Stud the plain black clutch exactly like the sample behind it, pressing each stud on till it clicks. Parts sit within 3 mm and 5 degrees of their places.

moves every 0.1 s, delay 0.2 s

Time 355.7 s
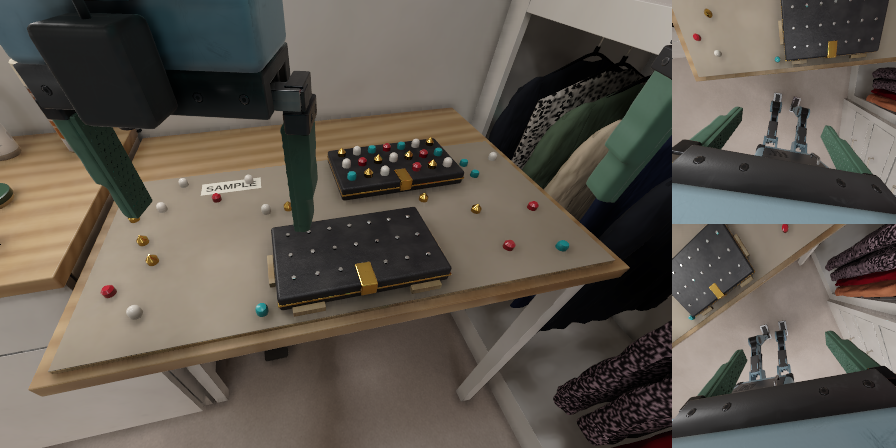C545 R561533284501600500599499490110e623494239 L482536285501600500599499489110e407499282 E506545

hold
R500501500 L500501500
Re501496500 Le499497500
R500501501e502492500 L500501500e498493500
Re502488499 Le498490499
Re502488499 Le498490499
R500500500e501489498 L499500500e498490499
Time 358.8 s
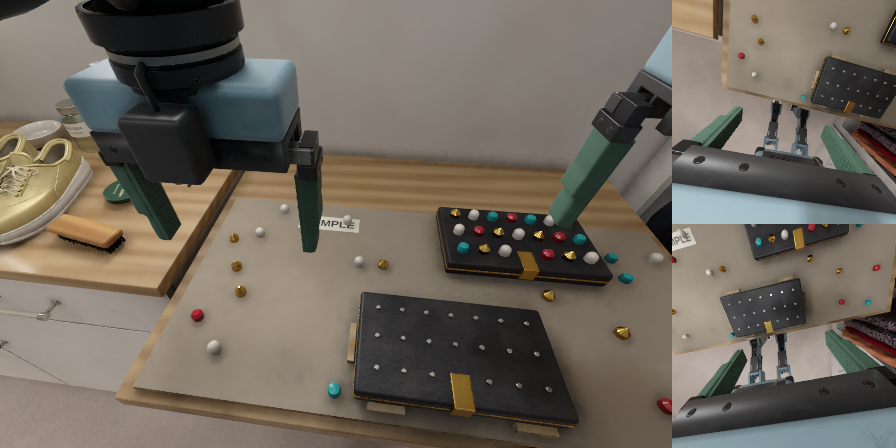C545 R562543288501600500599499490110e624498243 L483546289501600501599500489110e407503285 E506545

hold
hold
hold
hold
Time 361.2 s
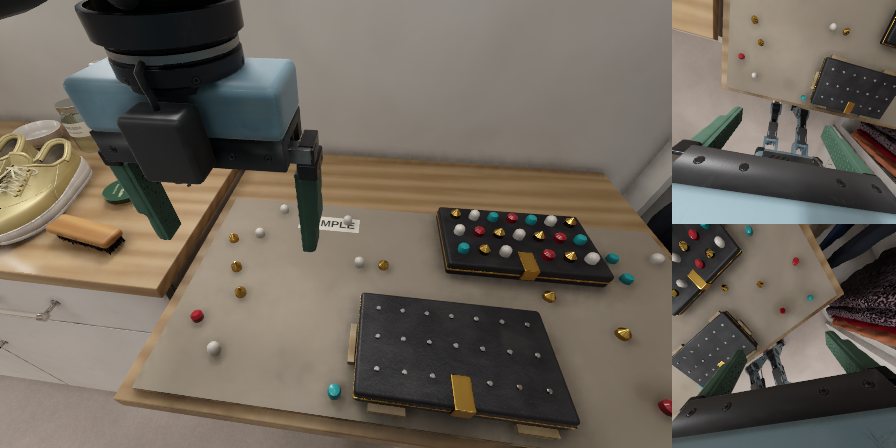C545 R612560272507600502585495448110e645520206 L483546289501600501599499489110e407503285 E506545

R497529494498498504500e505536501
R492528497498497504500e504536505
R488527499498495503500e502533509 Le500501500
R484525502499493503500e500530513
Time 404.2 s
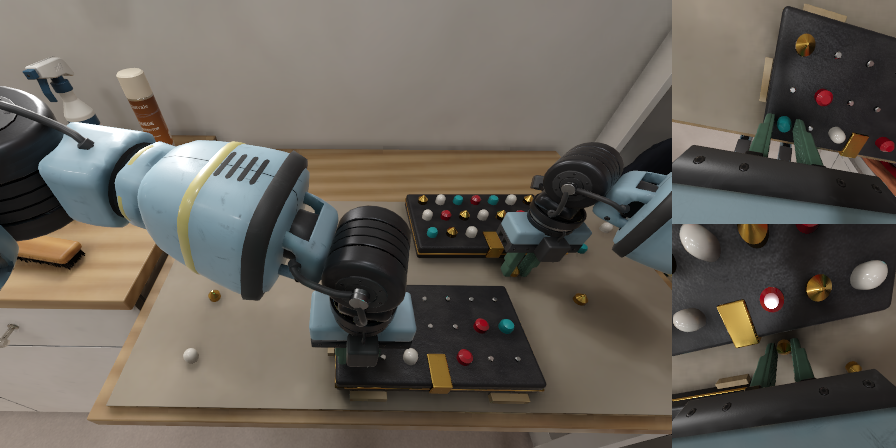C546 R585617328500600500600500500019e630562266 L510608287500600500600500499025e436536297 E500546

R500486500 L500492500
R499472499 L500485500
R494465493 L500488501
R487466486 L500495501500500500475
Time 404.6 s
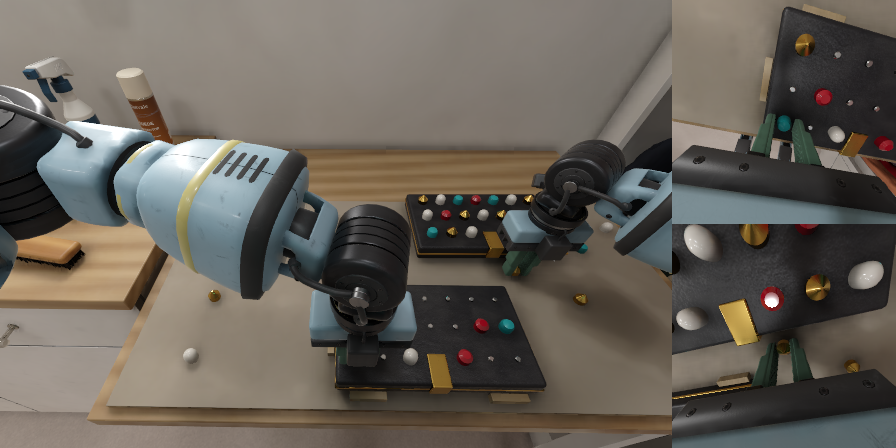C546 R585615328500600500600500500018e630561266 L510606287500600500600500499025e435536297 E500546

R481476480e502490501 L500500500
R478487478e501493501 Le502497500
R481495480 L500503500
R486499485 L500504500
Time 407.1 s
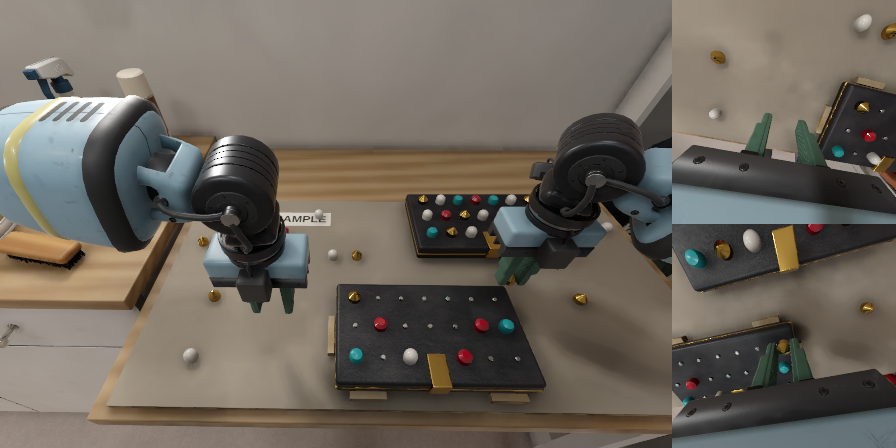C546 R569600312500600500600500499018e630556267 L478599303500600500600500499034e406532289 E500546

R496501496 L458502520
R496501496 L461506519
R496501496 L466511517e482505487
R497502497 L477514512e489505492
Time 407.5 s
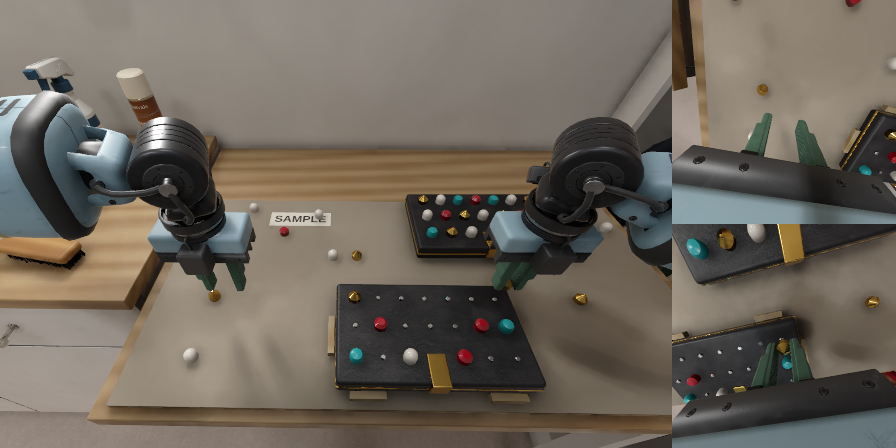C546 R567600310500600500600500499018e630556267 L461599311500600500600500499034e391534280 E500546

L488515506e494506496
R500501500 L496510502
hold
hold
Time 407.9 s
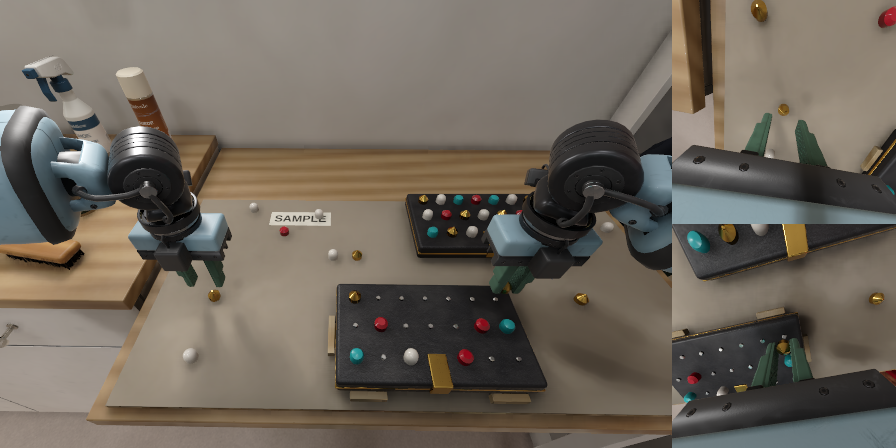C546 R566600309500600500600500499018e630557267 L450605316500600500600500499034e386536276 E500546

hold
R500510500 L500509500
R500520500 L500518500
R501518500 L500521500
R501511500 L501518500
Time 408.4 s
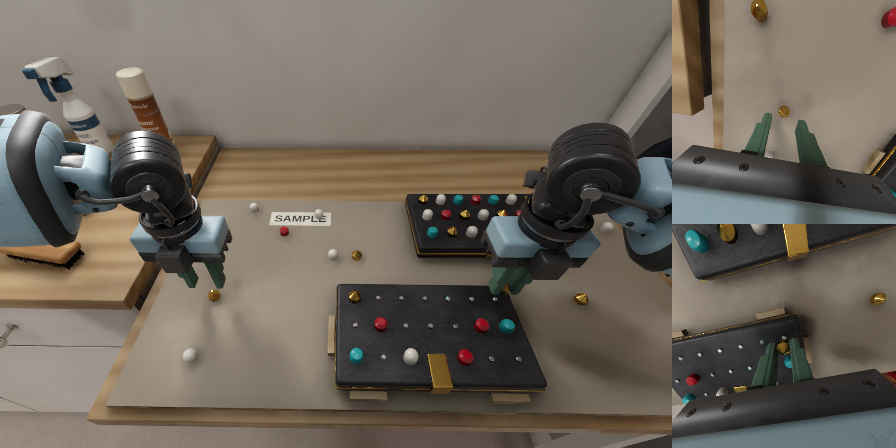C546 R566602309500600500600500499018e630557267 L450607316500600500600500499034e386537277 E500546

R500507500 L500514499
R500506500 L500509500
L500505500
hold
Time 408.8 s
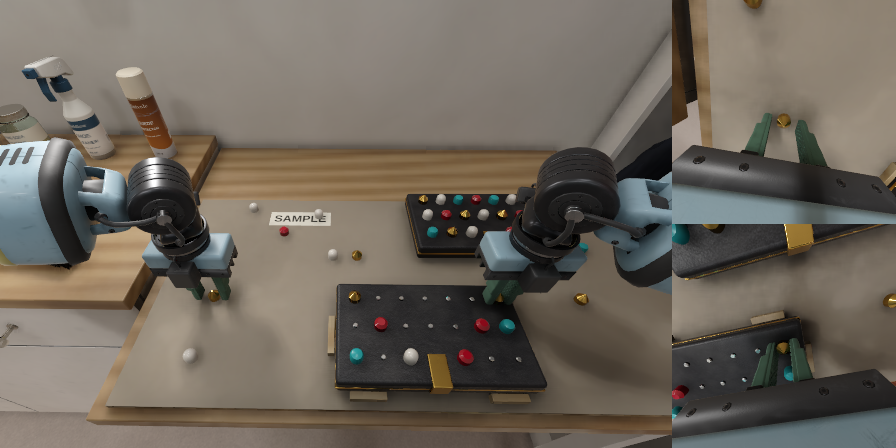C546 R566608309500600500600500499018e630560266 L450615316499600500600501499034e386541277 E500546

L500500501
hold
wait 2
R500503500500500500510 L500500500500500499466
R500503500500500500507
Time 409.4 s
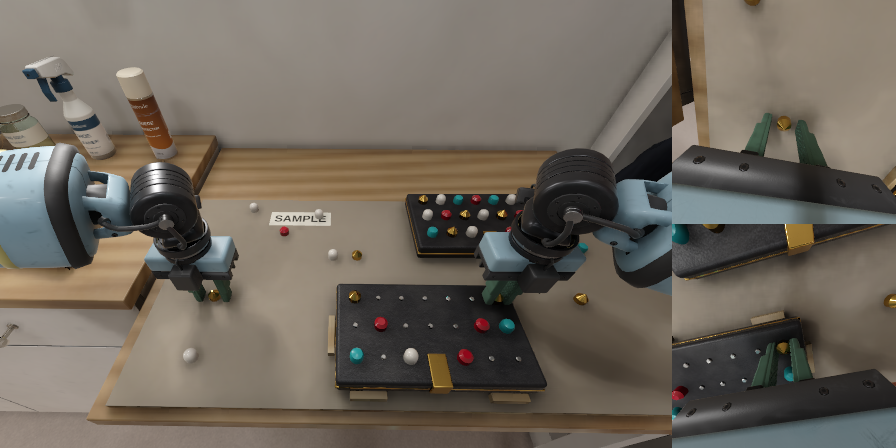C546 R566608309500600500600500499018e630560266 L450616316500600500600500499034e387542278 E500546

L500500500500500500500
hold
hold
hold
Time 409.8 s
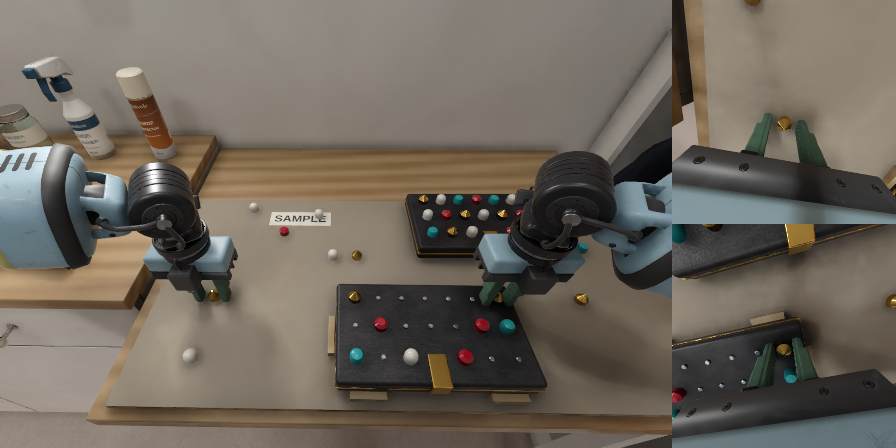C546 R566609309500600500600500499025e630560266 L450616316500600500600500499034e386542277 E500546

hold
hold
R500494500 L501490500
R500484500 L501473500
R500482500 L509463496e502480500
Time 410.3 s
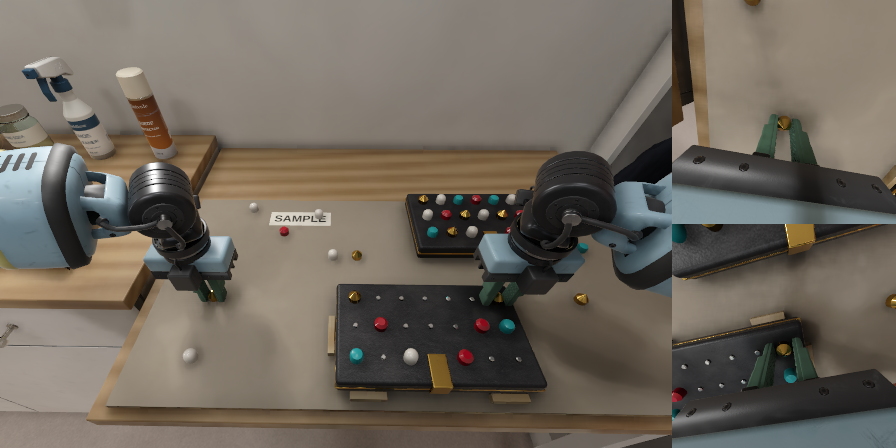C546 R566609309500600500600500499025e630560266 L450616316500600500600500499018e386542277 E500546

R500491499 L523464490
R500498500499500500475 L535473486
L540486483
R500502500 L537496484
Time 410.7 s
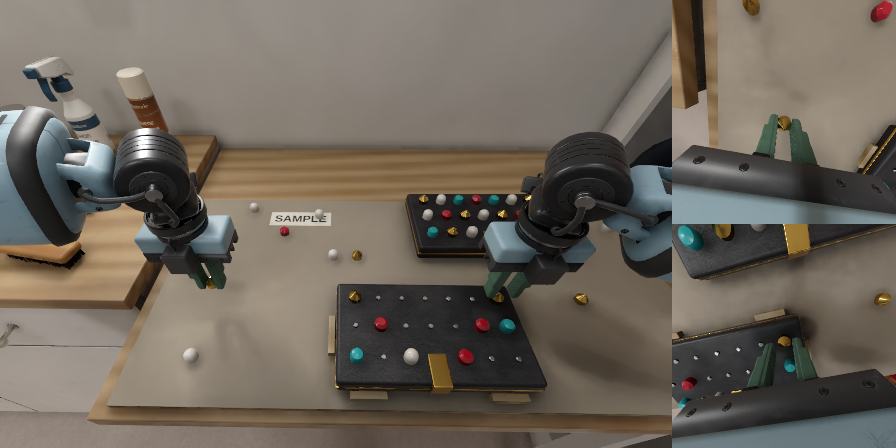C546 R566603309500600501600500499025e630558267 L456602314500600500600500499018e388535278 E500546

R500504500 L529500487e522495513
R500504500 L517500492500500500500
R500503500 L507499497
L502500500
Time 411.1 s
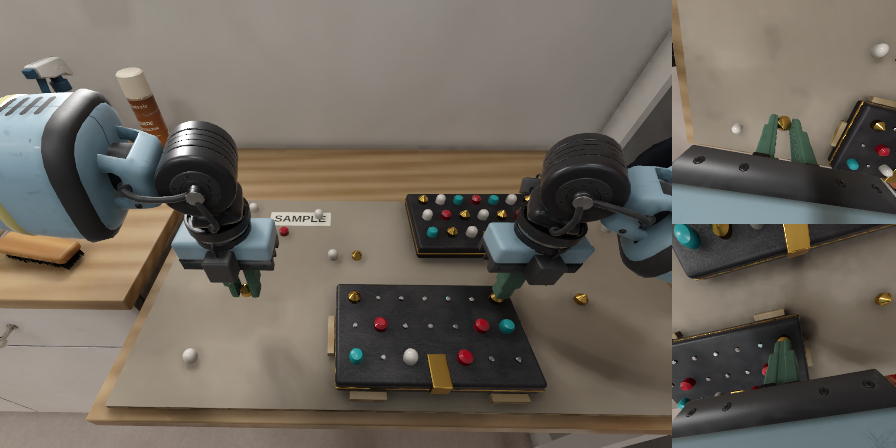C546 R566604309500600500600500499000e630558267 L471598307500600500600500499018e398532285 E500546

hold
hold
hold
R500508500
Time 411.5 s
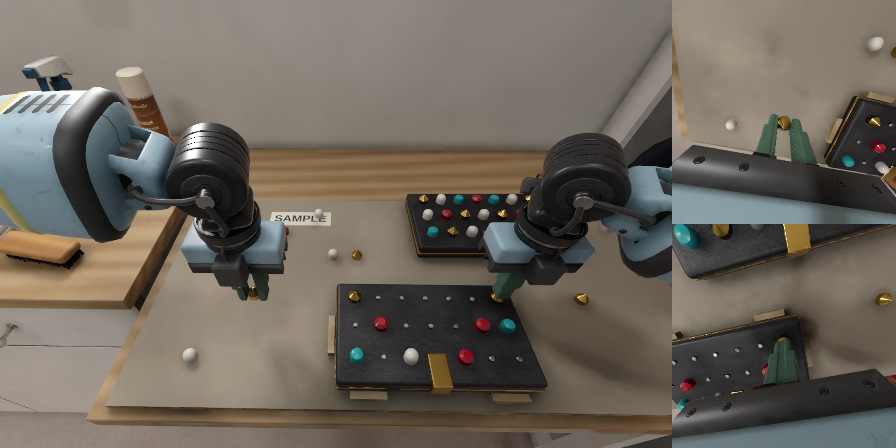C546 R566604309500600500600500499000e630558267 L473598306500600500600500499018e400531286 E500546

R500512500
R500512499
R500512500
R500512500
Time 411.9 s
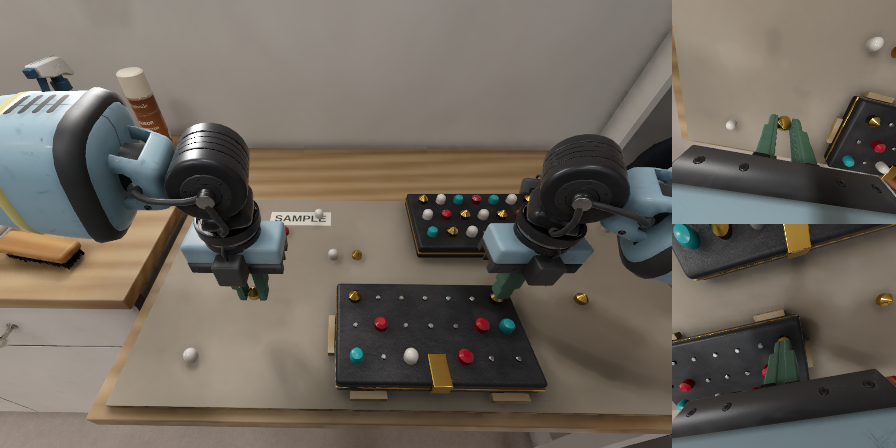C546 R566604309500600501600500499000e630559267 L473598306500600500600500499018e400531286 E500546

hold
R501510501 L502500501
R507499504 L511500497
R516487509500500500534 L523500492
R530484518501502500500 L531499488
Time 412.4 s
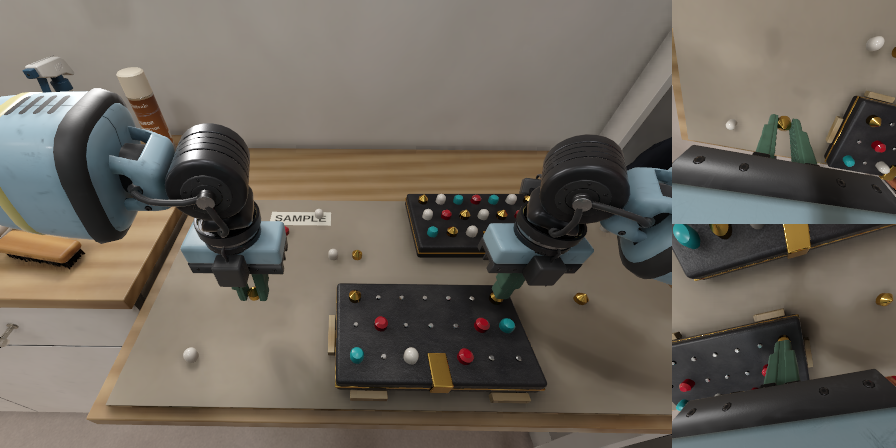C546 R566604309500600500600500499000e630559267 L473598306500600500600500499018e400532286 E500546

R542490523500503500500 L533499485
R547496526500503500500 L534500485
R547499528500504500500e508493490 L535500486
R547500528500504500500e505493494 L534501486
